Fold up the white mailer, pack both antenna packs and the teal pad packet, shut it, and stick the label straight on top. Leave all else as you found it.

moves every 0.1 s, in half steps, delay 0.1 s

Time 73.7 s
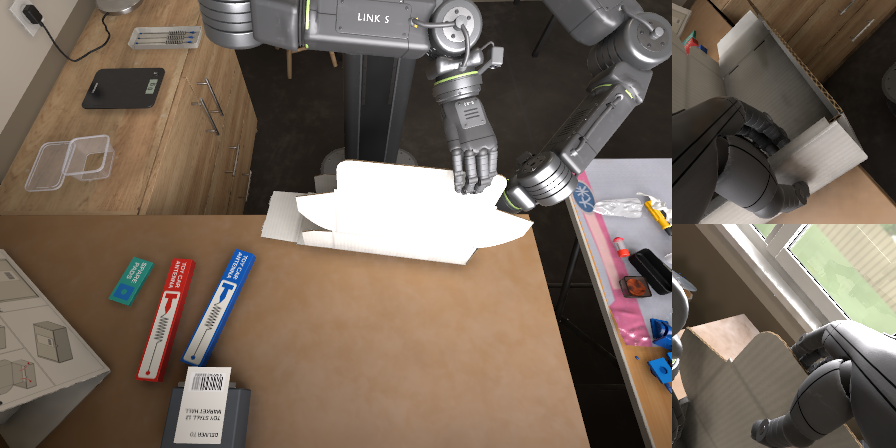C562 R546614334507597477527476407048t513509605i518569605m504570605r489571602l477572592e461569375 L562670342510600499599490491028t513478603i518439605m504437605r489433602l477439592e624608395

L505500502500504500500t500490498i500509499m500504500r500502500l500503500
Ri500501501 L504500500t500489498i500508499m500504500r500502500
L507500501501504502500t500489497i500510498m500505499r500502500l500502500
L509500501t500487496i500512497m500506499r500503500l500503500
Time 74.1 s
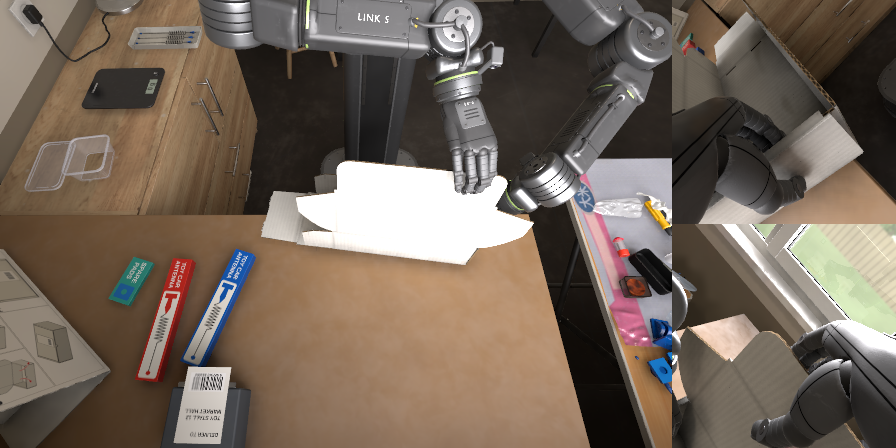C562 R546614334507597477527476407048t513509605i518570605m504570605r489571602l477572592e461569375 L563670342510600499599490489020t513474603i517442605m504441605r489436602l477442592e625608395

L509500501501504502500t500486495i500513496m500507498
Ri500498500 L507500501500504504500t500484495r500503500l500502500
L507498501500504504500t501483494i500513496r500503499
L504498500500504504500t501482493i500513496m500507498r500503499l500501500
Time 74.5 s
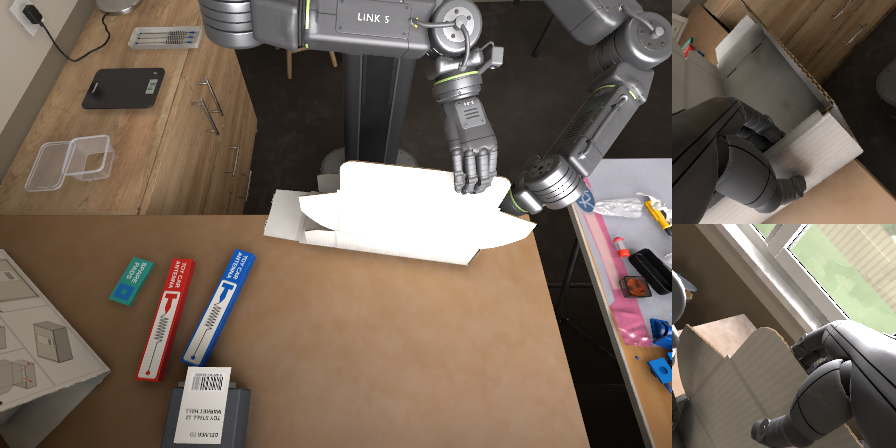C562 R546614334507597477527476407049t513509605i518571606m504570605r489571602l477572592e461569375 L565670342508600499599492487018t513473603i518443605m503442605r489439602l477445592e625608396

L500496500502502504500t501481493i499515496r500503500l500501500
Ri500498499 L498496501502502506500t501480492m500508498r500502500
L496494500501502506500t501479491i499516495r500502500l500501500
Ri500500499 Lt501478490i500516494m501509497r500503500l500502500
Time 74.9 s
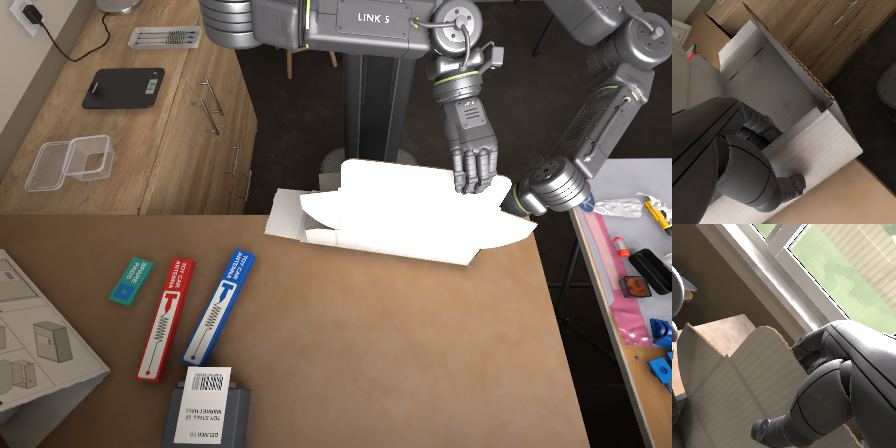C562 R546614334507597477527476407048t513509605i518569605m504570605r489571602l477572592e461569375 L565670342505600499599495485015t513472603i517444605m503444605r490442602l477446592e625609396

Ri500501500 Lt501478490i500517494
hold
Lt501479491i499516495m500508497r500503499l501503499
Lt502481491i499515494
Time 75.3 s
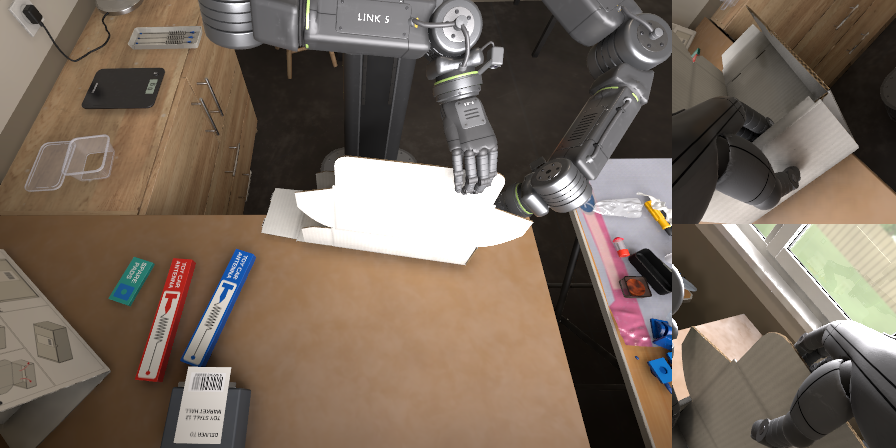C562 R546614334507597477527476407048t513509605i518570605m504570605r489571602l477572592e461569375 L565670341503600499599497484004t513466601i518449604m504448603r490445602l477447592e625609396

Lt502479490i499517493m500507498r500503500
Lt503477489i500518493m500508498l500501500
L499502503t502481491i500514495m500507498
L499510503501500502500t501486494i500511496m500505498r500502500
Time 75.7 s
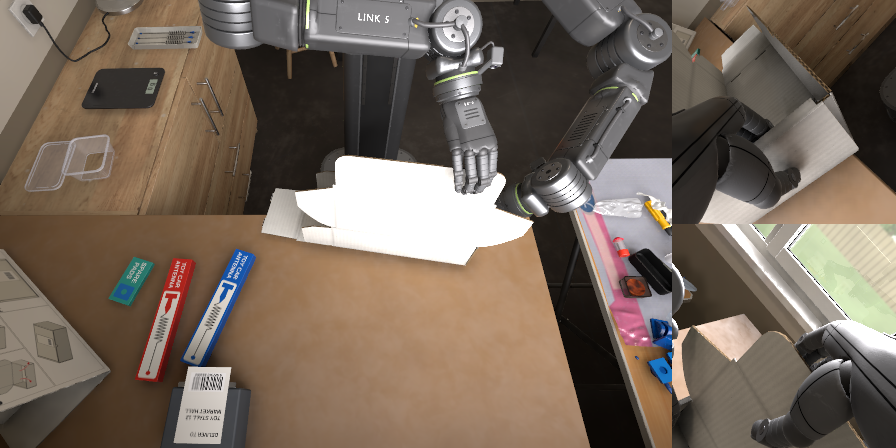C562 R546614334507597477527476407048t513509605i518570605m504570605r489571602l477572592e461569375 L565670341503600499599497484004t513466602i517450605m504449604r489448601l477448591e625609396

L499518503t500489496i498509497m500504498e492506497
L499524503502500504500t500492497i499508497e491506495
L499528503t500493498m500503499e490510498
Ri500499501 L499532503501500502500t500494498i500506498m500502500
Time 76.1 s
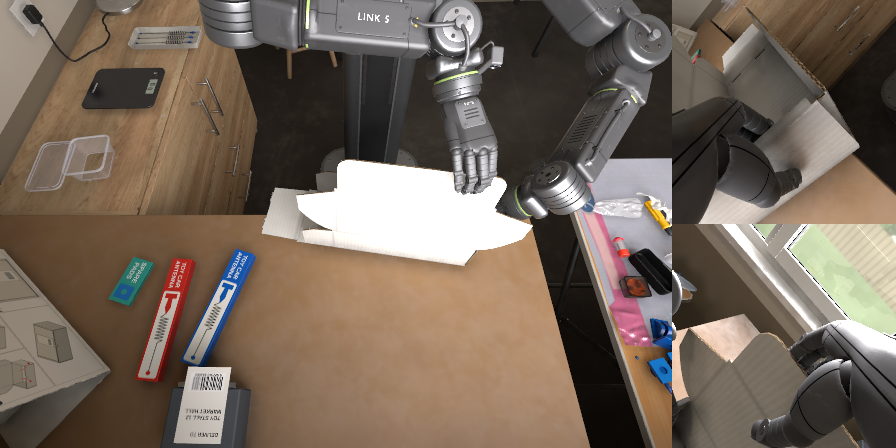C562 R546614334507597477527476407048t513509605i518570605m504570605r489571602l477572592e461569375 L565671341502600500599498484005t513467603i518450605m504450604r489449602l477449591e624609396

L501532502499500503500t500494498i500505499m500501500
L501528502i500504499
L501526502m500502499
L499524503500500500500t501494499i500505499
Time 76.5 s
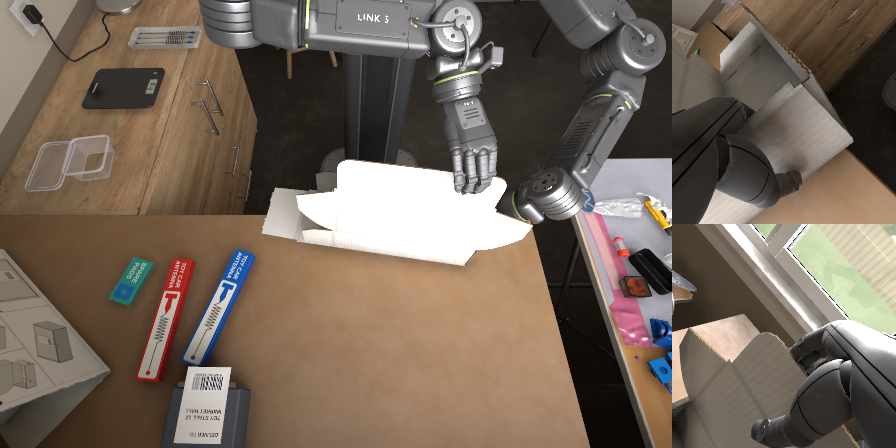C562 R546614334507597477527476407048t513509605i518570606m504570605r489571602l477572592e461569375 L565676341500600500599500484006t512468603i518450605m504449604r489449602l477449591e623611396

L500522504t501495499
Ri500498499 L502520504
Lt502491497i499505498m500501500
hold
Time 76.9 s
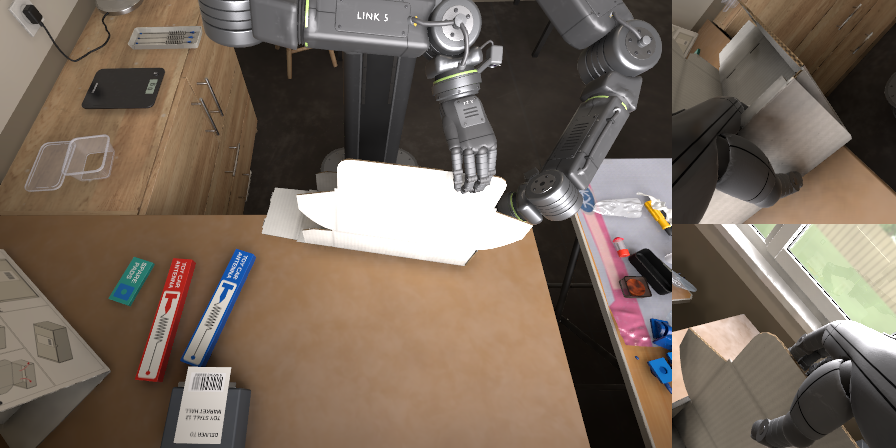C562 R546614334507597477527476407048t513509605i518570605m504570605r489571602l477572592e461569375 L564677341499600499599501484006t512469604i518451605m504450603r489449601l476449591e623612396

hold
R489466481t500496500i500502500m500503500r500503500l501501501e494468507 L502508504t502489496i500506498m500502500
R477434466t500497500r500502500l500503500e482444514 L500502504t503482492i500510496m500504499r500501500
R451426482500494500500t500495500i500505500m500505500r500504500l500504499e450444521 L492500508504496498500t503481492i500511496
R424440515503490501500t500498500i500503500m500502500r500502500l500502499e419460528 L484500513504490498500t503481492r500502500
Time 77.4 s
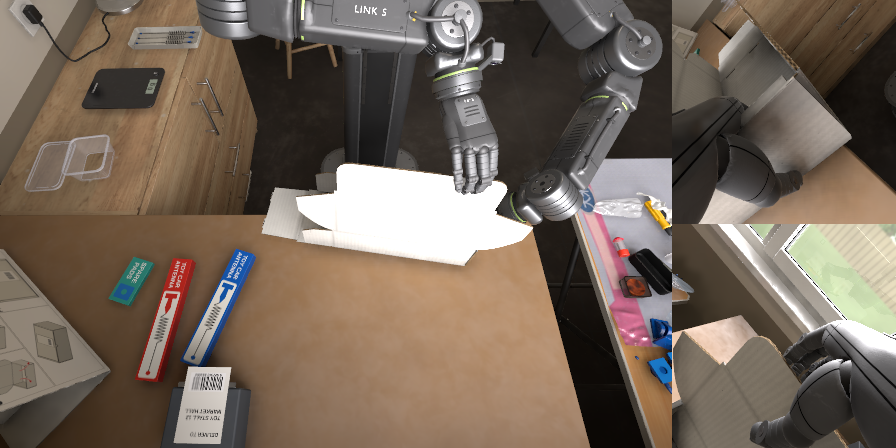C562 R544610331507597477527476407052t513507605i518571605m504572605r489573602l477574592e460565376 L565677341500600499599500484005t512468603i518451605m503450604r489449602l476449591e623612396

R401466547503484501500t500496500i500504500m500503500r500504500l500503499e389478537 L475502517502488499500
R383484563503482501500l500501500 L469502520502486499500m500504498
R378500570503478501500t500496500i500503500m500503500r500503500l500502500 L469502520502486499500r500502499
R377510568503478503500m500503500r500502500l500502499 L470502517503486501500
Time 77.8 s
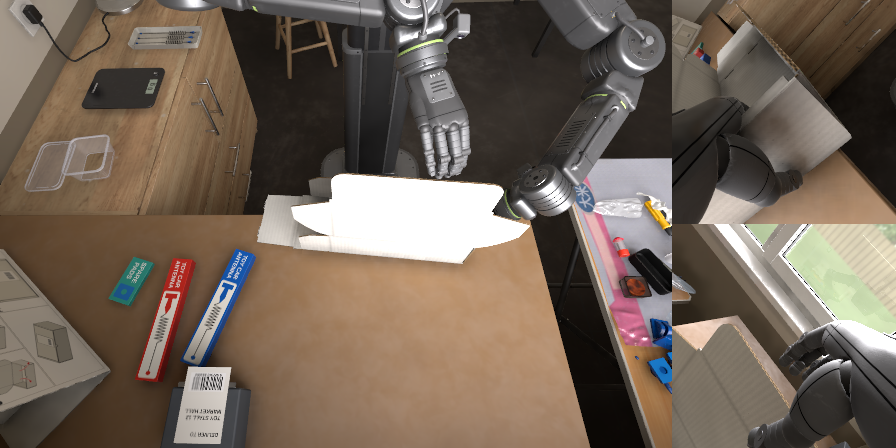C562 R530602336508597478534477409060t512503605i518576605m504576605r489577602l477578591e443560382 L562677343500600499599500490005t512468603i518451605m503451604r489450602l477449591e624612397

R379522563503476503500t500497500i500503500m500504500r500503500l500503499 L479502511503494501500t503483493i499510496
R381532558502476506500i500503500e377534588 L488500503503500501500t502487495i499508497m500503499
R381544553502474506500t500496500i500504500m500504500r500504500l500505498e384536600 L495500498502506499500t501495499i500503500m500501500r500501500
R382552549501472506500t500497500m500502500 L495500493500508500500t500501500i500499500m500499500r500499500l500499500
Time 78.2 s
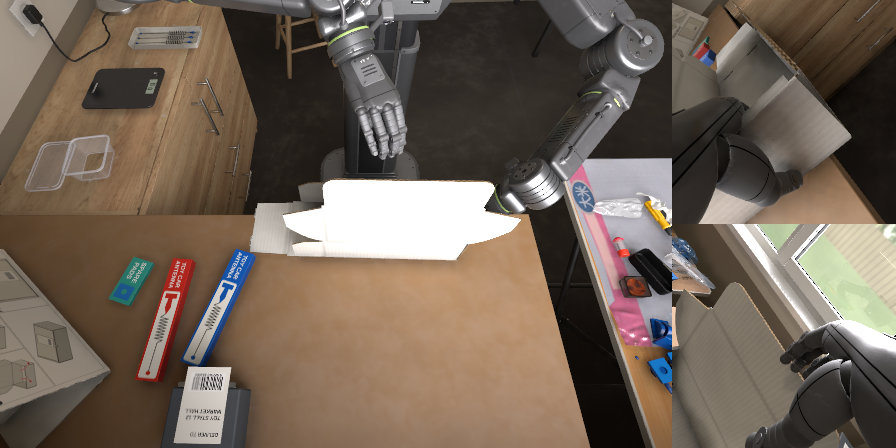C562 R510605347510597480547478414067t512499605i518579605m504580605r489580602l477579590e421565395 L558677345500600500600500495005t512468603i518451605m503451604r489451601l477449591e624612397

R384562543498472505500t500496500i500504500m500504500r500504500l500504498 L497500493500510500500i500499500m500498500r500498500l500498500
R385568541498472505500 L497496493500508500500t499498499i500501499m500500499r500499500l500501500
R389576541496472506500t500496499i500504500m500504500r500504500l500503498 L498474494500502500500t500499500i500501500m500499500l500499500
R396580541496472506500i500502500 L497448499500494500500t499502499i500498499m500497500r500497500l500497500e511472495
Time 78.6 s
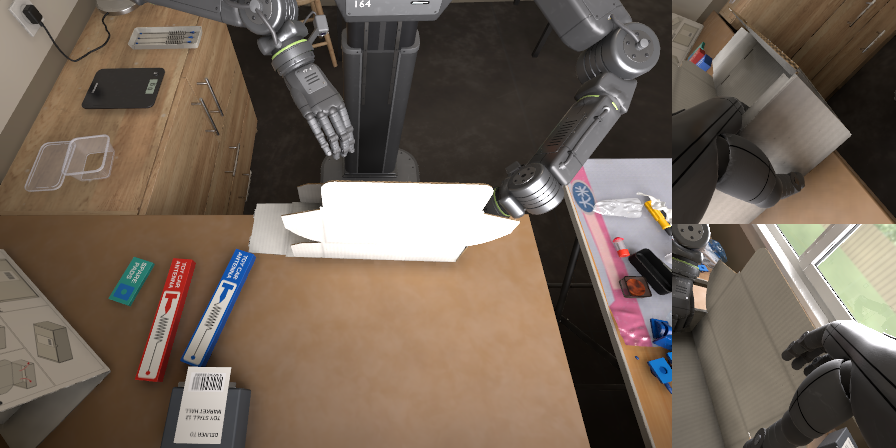C562 R490614354510598480561478424077t512495605i518584605m504584605r489584602l477583588e404573414 L557677343500600500599500490008t513470604i518450605m503449604r489449601l477448591e622613396

R405586543496472506500t500497499i500502499m500503500r500504500l499503498 L499422503500488500500t500510500i500491500m500491501r500491500l500492500
R417592544496472506500i500501500r500502500 L497408503500486500500t500506500i500495500m500498501r500497500l500497500
R429602548496474506500t500498499i500502499m500503500r500502500l499504498 L491406504500486500500t500508501i500493501m500494501r500494500l500493500
R439610550495474504500t501500500i499500500m500501500r501500500l500503498 L481412502501486502500t500504500i499497500m500497500l500496500
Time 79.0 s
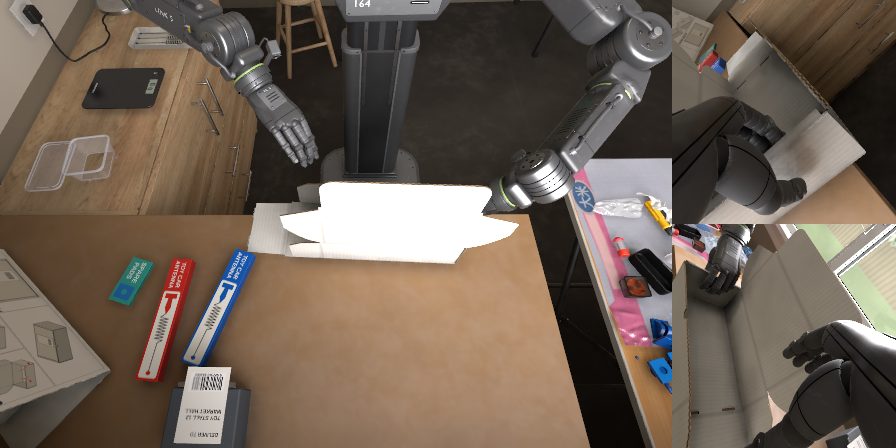C562 R473629361510597479573479435081t512492604i518587605m503587605r489588602l477584588e396581433 L557666343500600499600500495021t512477604i518444605m503444605r489444602l476443591e625608396

R446616552495474504500t500498500i500501500m500502500r500502500l500504498 L463438501501488502500t500508500i499492500m500491500r500491501l501491500
R451612549493476505500i500502500 L447464499501490502500t500502500i500499500m500498500r500498501l500498500
R465580535495484504500r500501500 L436486497500492500500t500506500i500495500m500495500r500495500l500494500
L433496496500492500500t500503500i500498500m500498500r500498500l500497500e462498468
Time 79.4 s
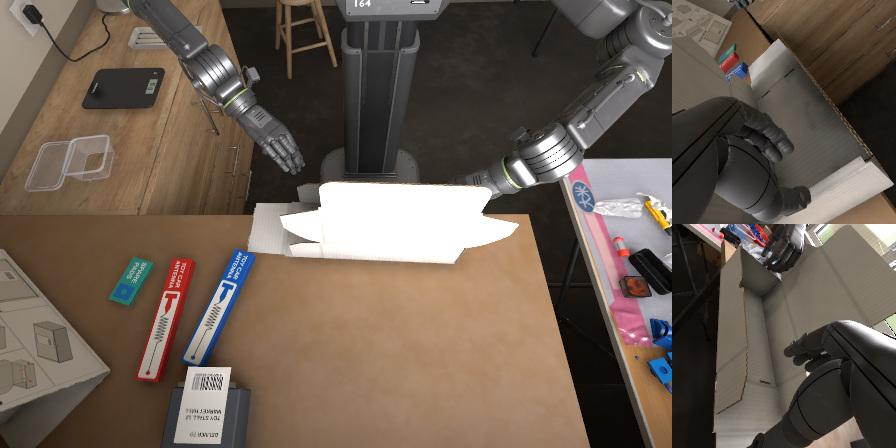C562 R463648369511597478582478448081t512490603i518589604m503589605r489590602l477588586e394585443 L551654343500600500600500502033t512483604i518438605m503438605r489437602l477436592e625604394

L438504498500492500500t500508500i500492500m500492500r500492500l500492500
R500502504 L443512498500492500500t500502500i500498500m500498500r500498500l500498500
L450522500500494500500t501506500i500494500m500494500r500494500l500494500
L454530498500496500500t501502500i500498500m500498500r500498500l500499500
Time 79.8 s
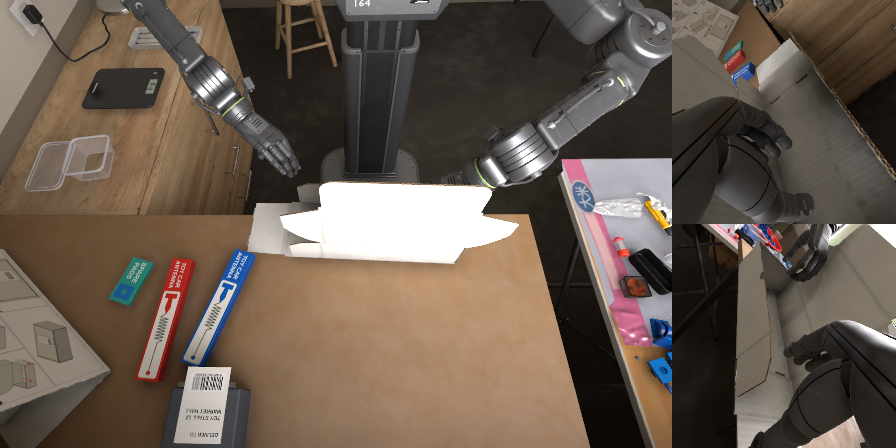C562 R461654371511597477584479451081t512489603i518588605m503590605r490590602l477588586e394585444 L540654342500600500600500507044t512489604i518433605m503432605r489432602l476430592e619604390

L456534499499496498500t500507500i500493500m500493500r500493500l500494499
L461536500t500502500i500498500m500498500r500498500l501499500
L465536500499496498500t500506500i500494500m501494500r500494500l501495499
L474536500t500502500i500498500m501498500r500498500l501501501
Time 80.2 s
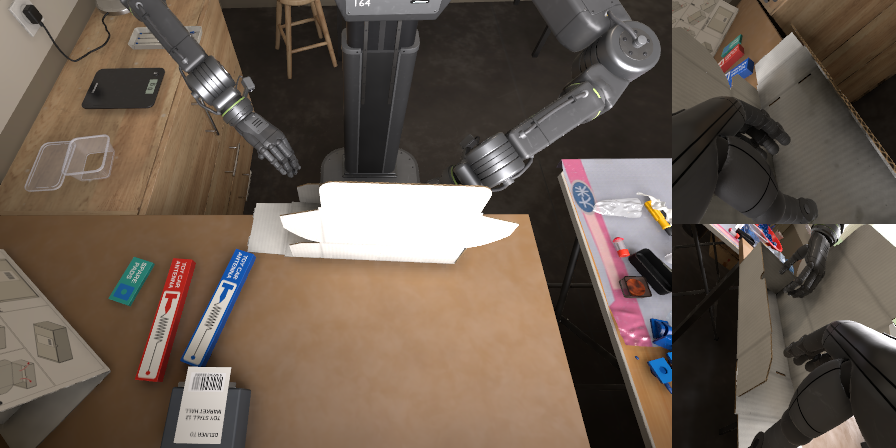C562 R461654371511597478585479451081t512489603i518588605m503590605r490590602l477588586e394585444 L532660342501600500600499509054t512494604i518428605m503427605r489427602l476425591e613607387

L483536501t500507500i500493500m500493500r500493500l500495499
L491536499t500502500i500498500m500498500r501499500l500498499
L496536500t500507500i500494500m500494500r501494500l499494497
L500536500t500503500i500498500m500498500r500498500l499496498
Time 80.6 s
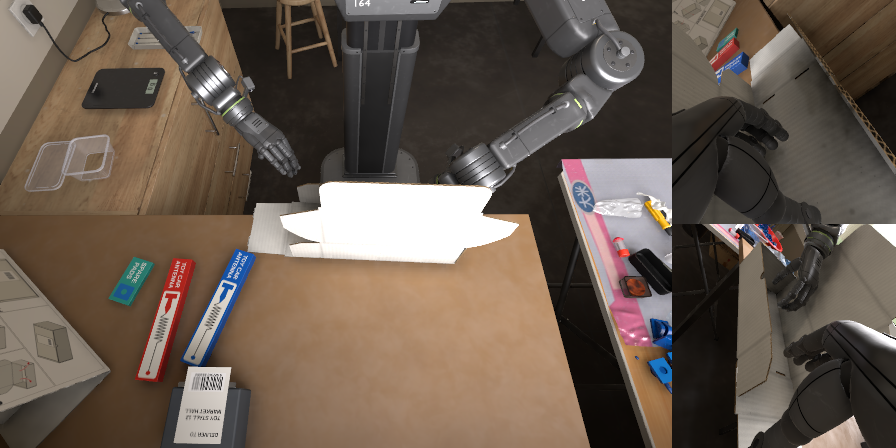C562 R461654371511597478585479451081t512489603i518588605m503590605r490590602l477588586e394585444 L528666341502600501599498510064t513499604i518422606m503422605r489422603l477423591e609610386

L502536499t500507500i500493500m500493500r500493500l499492497
L502536499t500502500i500498500m500498500r500498499l500495498
L502536499t500506499i500494499m500493500r500493499l500494497
L503532501t500503500i500498500m500497500r500497500
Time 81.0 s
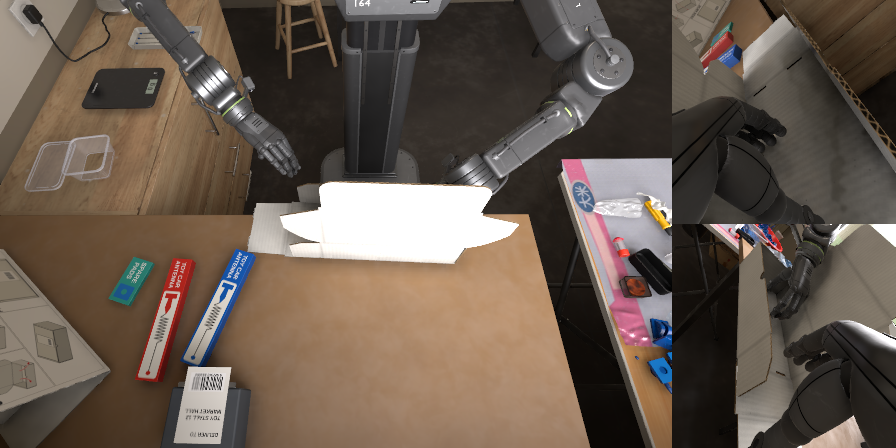C562 R461654371511597478585479451081t512489603i518588605m503590605r490590602l477588586e394585444 L528673341502600501599498510076t512505604i518416606m503417605r490416602l477418589e607613386

L501530502t500505499i500495499m500494500r500495500l499495497
L501528502m500497500r500497500e491508499
L501520502
hold
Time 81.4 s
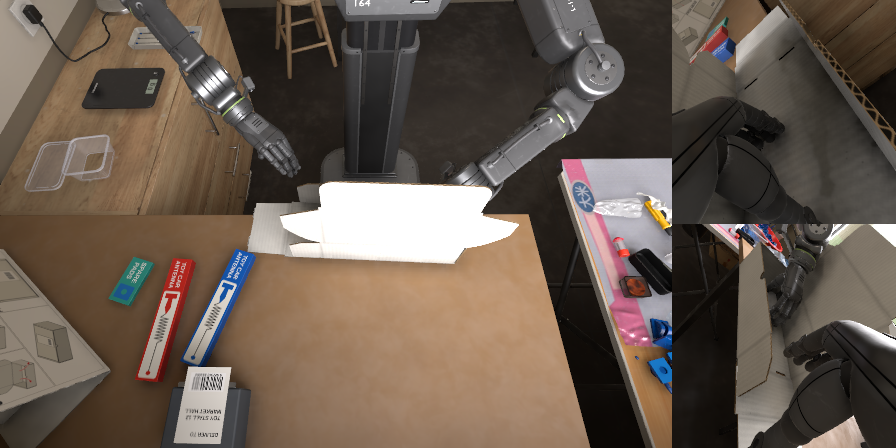C562 R461654372511597478585479451081t512489603i518588605m503590605r490590602l477588586e394585444 L528678341501600500599499510081t512510604i518412605m504413605r490411602l477415588e606615387

Lm500497501
hold
Lm499497501
hold
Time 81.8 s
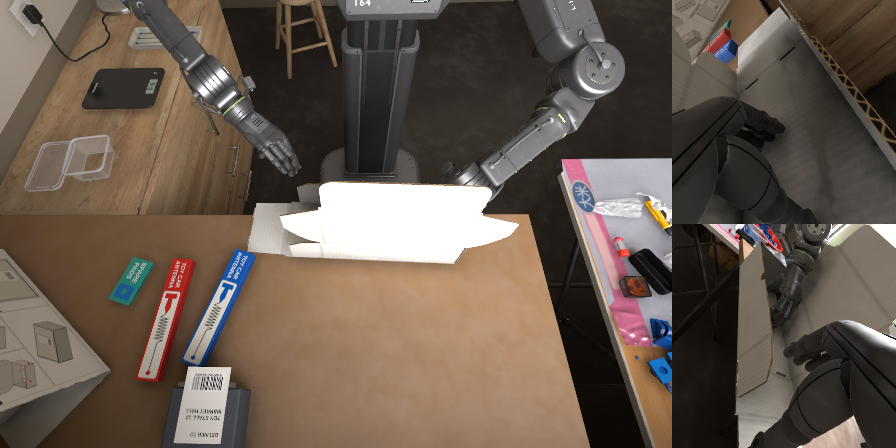C562 R461654372511597478585479451081t512489603i518588605m503590605r490590602l477588586e394585444 L528678341499600499599501511081t512510603i518412605m504412604r489410602l477415587e606616387

Lm499496502
hold
R501500497
Lm498495501
R501500497
Lm498494501
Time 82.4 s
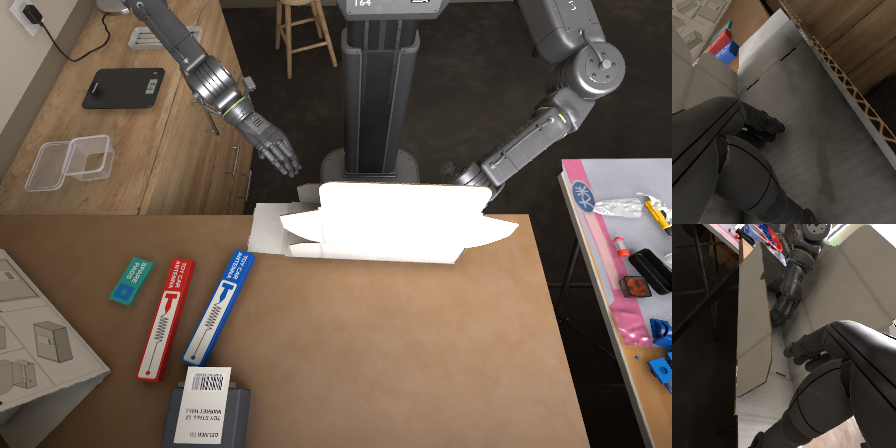C562 R461654371511597477585479451081t512489603i518588605m503590605r490590602l477588586e394585444 L528678341499600499599501510081t512510603i518412605m504412605r489410602l477415587e606616387

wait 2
Rt501500500 Lm498493500
Rt515509502i501505498m500503500
Rt539531498i502514493m500513497r499506498l499501499
Rt549556484i504526484m500523493r498516493l497503498 Lm498492499
